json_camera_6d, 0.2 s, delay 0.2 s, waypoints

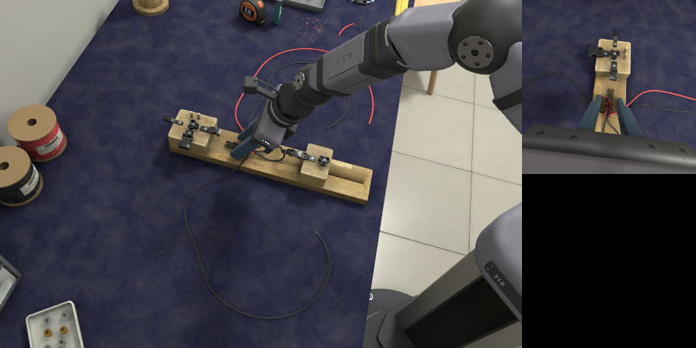R -44 -61 997, -49 32 81, 32 -80 51, 36. Camera 853, 7 -52 -85
{"arm": {"position": [-0.044, -0.061, 0.997], "rotation": [-0.810, -0.509, -0.291, 0.316, -0.797, 0.514], "gripper": 0.036}}

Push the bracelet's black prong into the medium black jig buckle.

{"arm": {"position": [-0.044, -0.062, 0.997], "rotation": [-0.810, -0.509, -0.291, 0.316, -0.797, 0.514], "gripper": 0.005}}
